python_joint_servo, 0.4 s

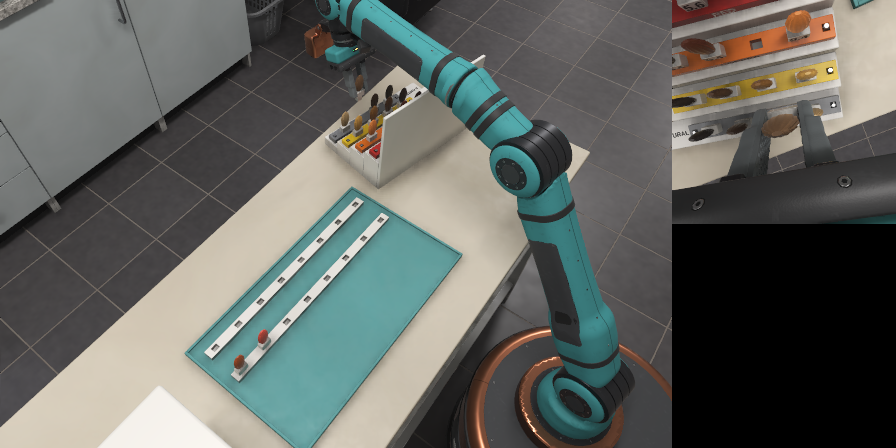R joints 2 31 56 0 113 1, 877 -32 168, -35 2 -94, 5 100 0, 25. Base. Camera 150 753 1096, 42 -41 -81, -70 -72 0
arm.servo_j([0.041, 0.541, 0.970, 0.007, 1.978, 0.010])
arm.gripper.move(0.025)
base.move(0.000, 0.000, 0.000)

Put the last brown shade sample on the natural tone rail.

arm.servo_j([0.067, 0.556, 1.087, -0.005, 1.836, -0.014])
arm.gripper.move(0.017)
